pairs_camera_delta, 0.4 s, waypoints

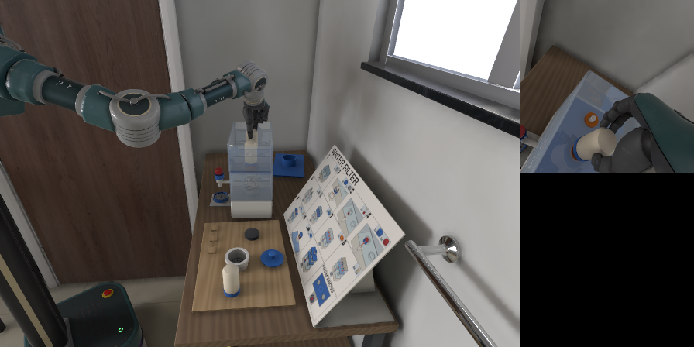R -29 -138 973, -1 88 48, 11 -47 87, 33, tips 15 23 124, 24 71 125, 6 71 125, -10 43 55, -22 42 51. Base. Camera 628, 0 -87 -49

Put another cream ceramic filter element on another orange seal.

position x=-1 y=+8 z=+3 grip=-15 thumb thumb_x=+1 thumb_y=+16 thumb_z=-4 index index_x=-1 index_y=-8 index_z=-2 middle middle_x=+0 middle_y=-8 middle_z=-3 ring ring_x=+0 ring_y=+0 ring_z=+0 little little_x=+0 little_y=+0 little_z=+0 | base forward=+0 left=+0 turn_left=+0.0
